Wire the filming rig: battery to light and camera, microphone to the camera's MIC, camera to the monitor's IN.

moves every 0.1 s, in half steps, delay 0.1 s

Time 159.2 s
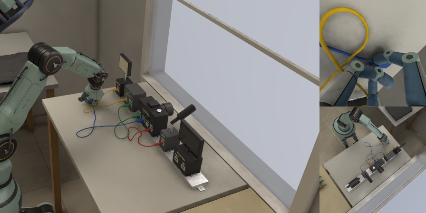C531 R436766676485592536464461585016t500528600i509504630m491504630e403666591

Ri488497490m512497490
Rt500500498i488499490
hold
Rt500499498
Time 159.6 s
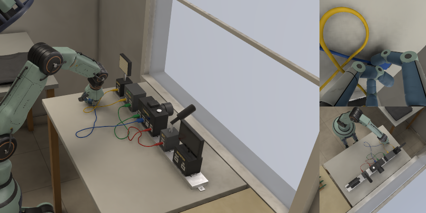C531 R436766676485592536464461585014t500528602i508501627m492501627e403666591

Ri488500492
hold
hold
R500486500
R498474496
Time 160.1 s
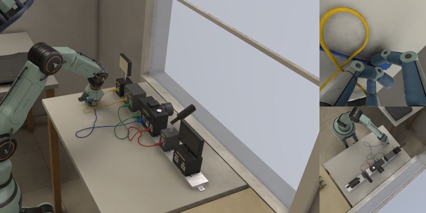C531 R436766676485592536464461585014t500528600i508501627m492501627e403666591

R487466479498504500500
R474466459498510500500
R459470434496518500500
R448480412496524502500
